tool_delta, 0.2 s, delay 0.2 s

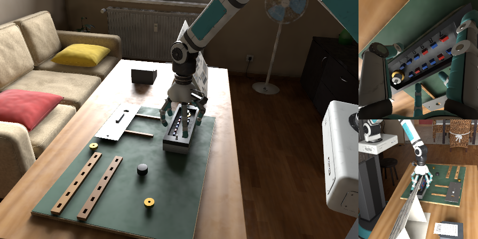R 36 527 848, 2 100 0, -98 2 21, 106, tips 0 -61 147, 111 -36 131, 36 49 147, -36 49 147, -108 -35 133. Base. Camera 591, 3 53 85, 100 -5 0

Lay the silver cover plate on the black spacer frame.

R501498455500500500501t500500500i503499496m501501500r500500500l495498496
